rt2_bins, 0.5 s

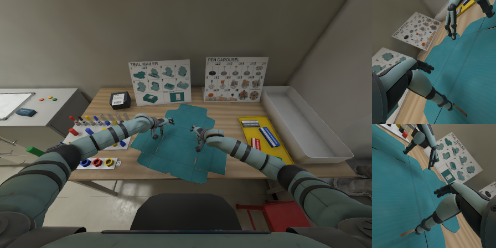R 479 -55 54, 15 8 -98, 88 45 17, 81, tips 13 -10 103, 18 89 104, 3 90 105. L 539 114 55, 13 -12 -98, -72 67 -17, 81, tips 13 10 103, 18 -89 104, 3 -90 105. Base. Head 0 49. Camera 92 1 665, 62 0 -78, 0 -100 0

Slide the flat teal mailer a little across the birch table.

0 128 129 111 128 128 128 0 128 128 128 128 128 128 128 128 128 127 129 111 128 128 128 0 128 128 128 128 128 128 128 128 128 128 128 128 128 128
